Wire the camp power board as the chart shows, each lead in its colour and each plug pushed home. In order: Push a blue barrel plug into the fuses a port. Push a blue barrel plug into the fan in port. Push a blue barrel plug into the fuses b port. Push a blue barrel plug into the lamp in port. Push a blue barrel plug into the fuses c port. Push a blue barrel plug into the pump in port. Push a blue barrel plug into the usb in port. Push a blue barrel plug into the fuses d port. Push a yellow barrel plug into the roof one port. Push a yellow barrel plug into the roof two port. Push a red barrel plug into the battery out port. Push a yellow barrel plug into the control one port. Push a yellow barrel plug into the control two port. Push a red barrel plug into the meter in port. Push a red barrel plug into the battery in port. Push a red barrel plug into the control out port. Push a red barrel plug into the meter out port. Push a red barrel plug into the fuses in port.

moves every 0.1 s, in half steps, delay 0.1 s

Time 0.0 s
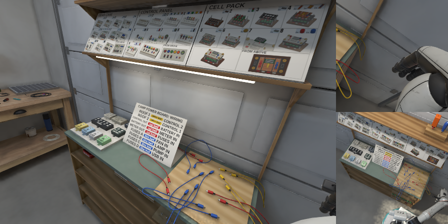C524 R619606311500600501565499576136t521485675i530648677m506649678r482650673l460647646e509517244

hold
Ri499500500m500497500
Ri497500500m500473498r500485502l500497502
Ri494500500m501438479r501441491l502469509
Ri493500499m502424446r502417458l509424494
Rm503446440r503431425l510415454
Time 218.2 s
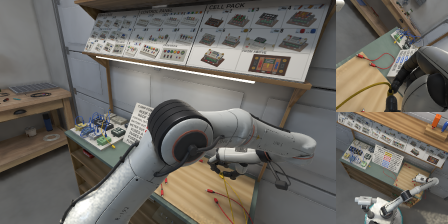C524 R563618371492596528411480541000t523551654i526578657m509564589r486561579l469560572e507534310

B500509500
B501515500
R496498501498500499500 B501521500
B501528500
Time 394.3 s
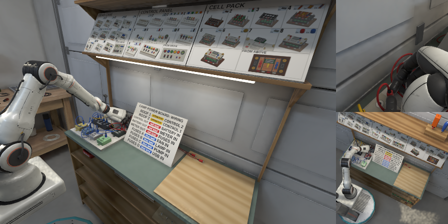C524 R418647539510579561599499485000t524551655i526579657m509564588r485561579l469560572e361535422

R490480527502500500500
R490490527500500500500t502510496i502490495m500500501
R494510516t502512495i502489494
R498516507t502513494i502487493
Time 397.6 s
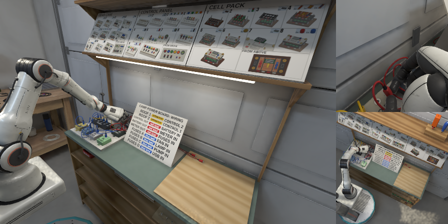C524 R414643536510578562599499485000t524552655i527579658m509564588r485561579l469560572e359532418

hold
R501492496
R501472496501498498500m500500501
R501446496503494495500
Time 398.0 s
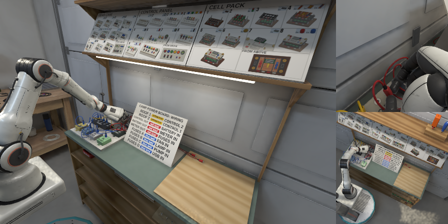C524 R414643536510578562599499485000t524551655i526579658m509564588r485561579l469560572e359532418

R499418496503488489500
R500402492500482484500
R504412466493480479500i502490495
R511434434489480478500t501511495i502489494
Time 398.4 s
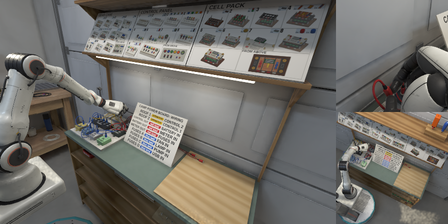C524 R414626535511576564599491493000t524551655i526579658m509564589r485561579l469560572e357526409

R513464410483482481500t502513494i503487492
R514488396479486482500t502514494i503486492
R513500392477486483500t502516493i503484491
R513502392475486481500t503517492i503483490
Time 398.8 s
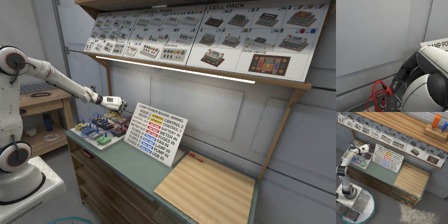C524 R417618517516581556597476509000t524552655i527578657m509564589r485561579l469560572e355519391

R514502389477488481500
R514502389477488483500
R514502388477490483500
R516502389475490481500
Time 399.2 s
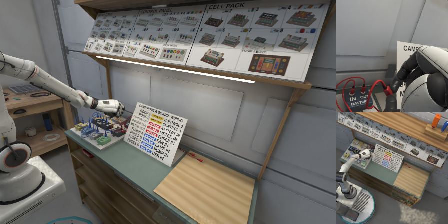C524 R421618493523587544590465524000t524552655i526578657m509564589r485561579l469560572e351516373

R532504402474492479500
R551508415472494480500
R569516421469498483500
R579520425470502487500
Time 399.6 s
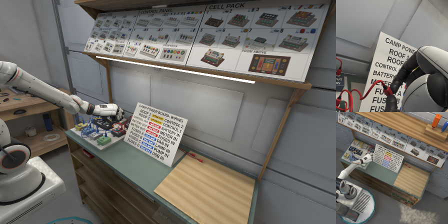C524 R428619471534589530582457537000t524552655i526578657m509564589r485561579l469560572e345516360

R578526423470504489500
R573530420469504489500
R567532418469504489500
R566532416467502492500
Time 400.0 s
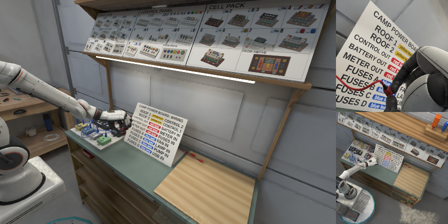C524 R446625453542590509579459546000t524552655i526578657m509564589r485561579l469560572e345516364

R564534417468502493500
R567534418468502493500
R571540429466500496500
R575550443465496500500
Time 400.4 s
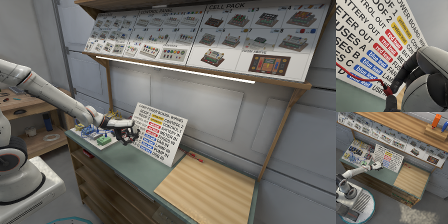C524 R460632434547587487577467555000t524552655i526578657m509564589r485561579l469560572e350516369

R553572464464490505500
R525588484465484507500
R508590498469482508500
R502580501477484508500
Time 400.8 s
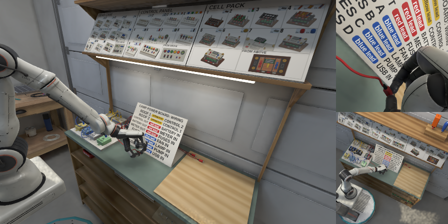C524 R472647425546583467573486567000t524552655i526578657m509564589r485561579l469560572e365518380

R499562502485488508500
R499544502493494506500
R498524500497498505500
Rt502516493i503484491
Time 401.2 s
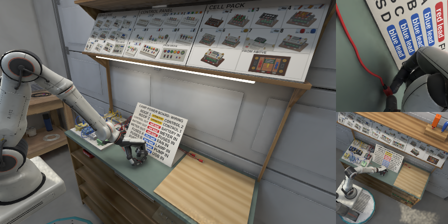C524 R473661425544580460567500574000t524552655i526578657m509564589r485561579l469560572e376522388

Rt502517492
R498502500502500500500i503483491
hold
hold
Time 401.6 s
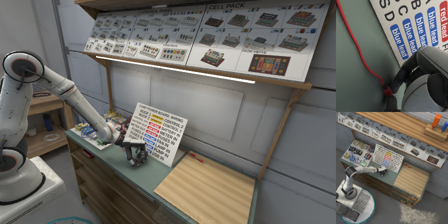C524 R473661425544581460567500575000t524552655i528578657m509564589r485561579l469560572e377522388

R495510497t503518491i495486492
hold
R502498500500500500500t507518491
hold
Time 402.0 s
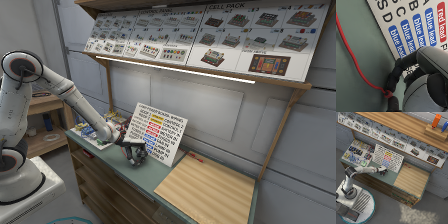C524 R472661425544581461567500575000t520552655i531576656m509564589r485561579l469560572e376522388

hold
hold
Rt508518491i499485491
Rt507517491
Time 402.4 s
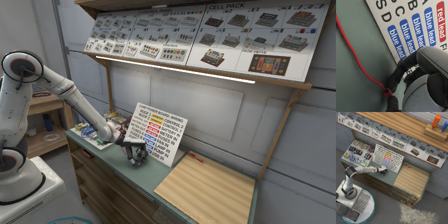C524 R473661425544581461567500574000t521552655i530577657m509564589r485561579l469560572e376522387

R498502499t503508496i498492496
R495506497t499500500i501500500
R495506497498500500500t499499500i501500500
R495504497t499499500i502501500r501500500l499500500
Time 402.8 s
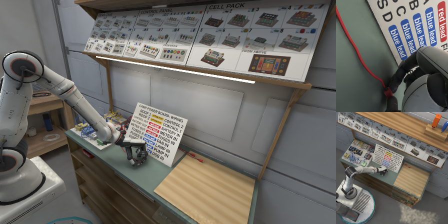C524 R473661425544581461567500575000t522551655i529578657m509564589r485561579l469560572e377522388

Rt500499500i501502500
Rt500498500i501503500
Rt502495500i499508500m500498507r500497504l501497503
Rt503496499i496509500m500497510r500497509l502497508
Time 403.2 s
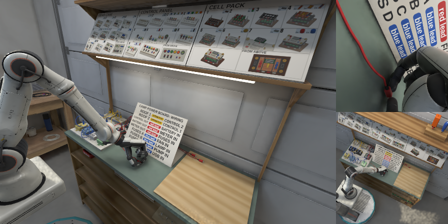C524 R473661425544581461567500574002t521548655i531579656m509564589r486561579l467560572e377522388

Rt502499499i494509501m500498511r499498506l503496507
Rt501502500i495506501m500500508l501499507
Rt501503500i496503501m500501506r500500503l501499505
Ri497501501l500501504
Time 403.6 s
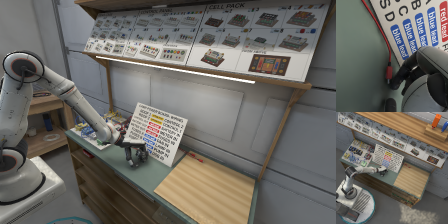C524 R472662425544581460567500574007t524546654i525588656m509561602r486558587l470556580e377523388

R493500506494500491500i498500501r500500503l501500503
R483500514482502478500i498499501r500500503
R479502515474502469500i499497500r500500503
R485504508470502468500i500496499
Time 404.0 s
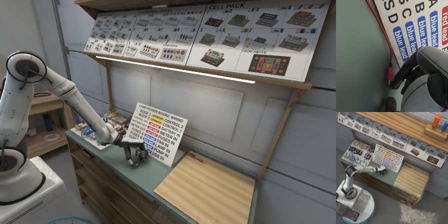C524 R471661426549575456567499574006t524548654i524590657m509562605r486558591l470556584e377523391

R494502501475500475500r500499502
Ri500498499
Rt500499500
Rt500500501i500499500
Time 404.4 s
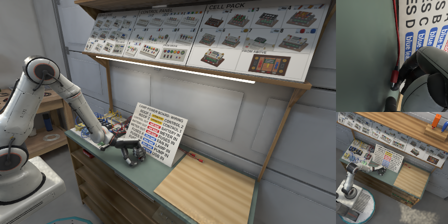C524 R470661426560558445568499574005t524548654i525586657m509562605r486557593l470556585e379528401

hold
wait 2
R498500500t500500499
hold
hold
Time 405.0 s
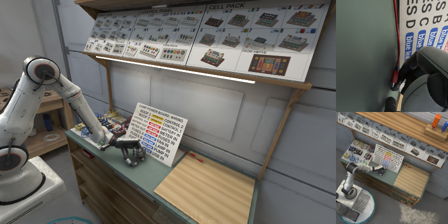C524 R470661427560558445567499574004t524548655i525586657m509562605r486557594l470556585e379528401

hold
Rt500499500i500500499
Rt501497501i500503500
hold
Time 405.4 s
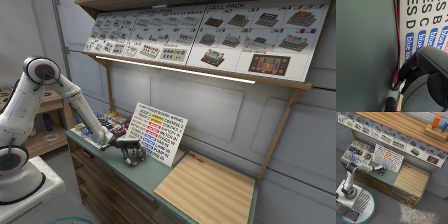C524 R470661427560558445567499574005t524547654i525586656m509562605r486557594l470556585e379528401

Rt500498500
R500500498t500498500
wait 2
R500498498
hold
R498486499501502498500
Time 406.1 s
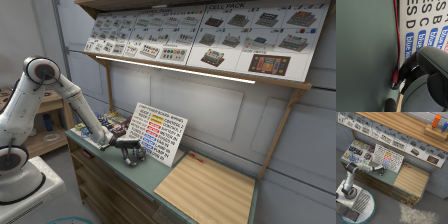C524 R470661427560558445568499574009t524545654i525589657m509562605r486557594l470556585e379528401

R496466501505502497500
R496454501510508498500
R496454501513518501500
R497462505515524504500
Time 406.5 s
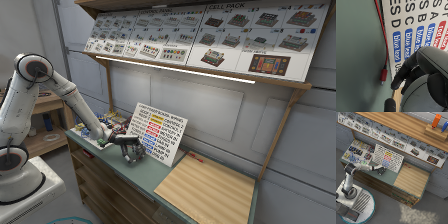C524 R469654427559560446571495570009t524544655i525589657m509562605r486557594l470556585e376525398

R497468505518528508500
R497470505521530511500
R497470503521530511500
R499472502524530513500
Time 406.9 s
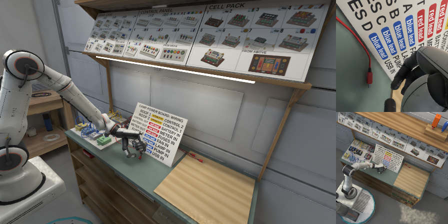C524 R468648428543572445584491553009t524544655i525589657m509562605r486557594l470556585e371522393

R499472502526530514500
R498472500526530514500
R498472499526530514500
R498472499528528514500
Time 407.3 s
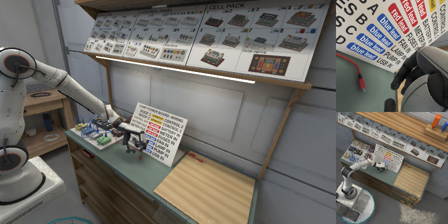C524 R466643429522586453595492531009t524544655i525589657m509562605r486557594l470556585e368520389

R498474499528528514500
R497478497526524512500
R500482498523518509500
R498488499514512507500
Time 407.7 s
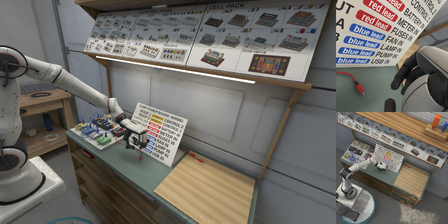C524 R464639430506595470599497511009t524544655i525589657m509562605r486557594l470556585e365519384

R500494498
hold
R500498498500500500500
hold
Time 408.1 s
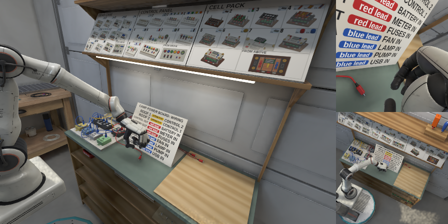C524 R464638430502596473600500507009t524544655i525589657m509562605r486557594l470556585e365518382

R500508502500504500500
R504524509502510500500
R510542516502516500500
R511552520502520500500
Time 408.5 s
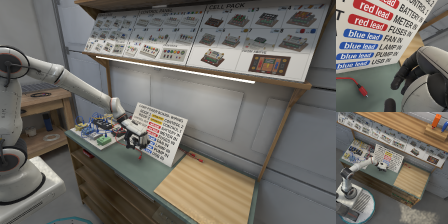C524 R465641431501597474600500502009t524544655i525589657m509562605r486557594l470556585e367519384

R511556522501520498500
R511558518503520495500
R507554513501516498500
R504552509498510500500
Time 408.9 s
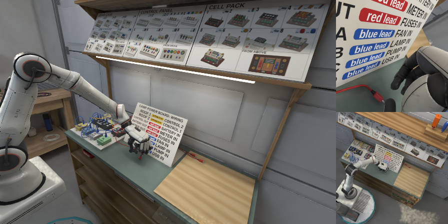C524 R467654436498597476599499486009t524544655i525589657m509562605r486557594l470556585e377524395

R501542504498506500500
R500530500498502500500
R500516498498500500500
hold
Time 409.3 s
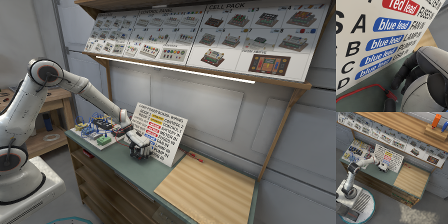C524 R468663437496596474598499482009t524544655i525589657m509562605r486557594l470556585e382529401

hold
Rt500504500i500497500
Rt500506500i500496500
Ri500495500
Rt500503500i500496500
